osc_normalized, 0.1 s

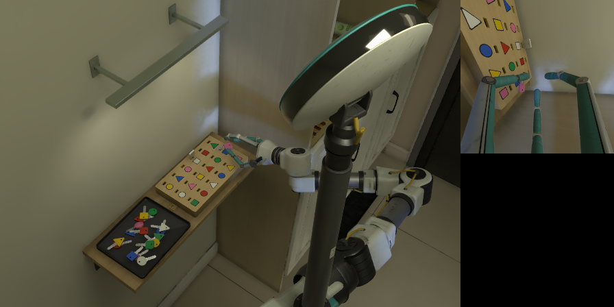R 681 -310 115, 91 21 -36, 41 -57 72, 39, tips 0 -26 199, 22 13 199, -22 13 199. Base. Camera -318 538 1514, 51 -43 -74, -62 -78 3

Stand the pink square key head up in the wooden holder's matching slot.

[0.009, -0.008, -0.001, -0.127, 0.058, 0.059, 0.56, 0.000, 0.000, 0.000, 0.000, 0.000, 0.000, 0.000, 0.000, 0.000, 0.000, 0.000, 0.000]
